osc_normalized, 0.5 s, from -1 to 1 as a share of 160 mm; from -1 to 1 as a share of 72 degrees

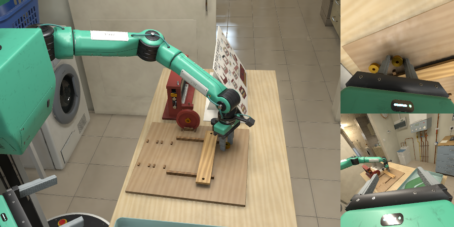R 430 -428 445, 69 71 -16, 70 -70 -11, 110. L 740 229 28, 1 0 -100, -55 -83 0, 40. Base. Camera 737 -846 984, -15 79 -60, 99 14 -7

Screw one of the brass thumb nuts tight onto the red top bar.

[0.000, 0.000, 0.000, 0.000, 0.000, 0.000, -1.00, -0.001, 0.001, 0.028, 0.000, 0.000, 0.000, 0.68, 0.000, 0.000, 0.000]
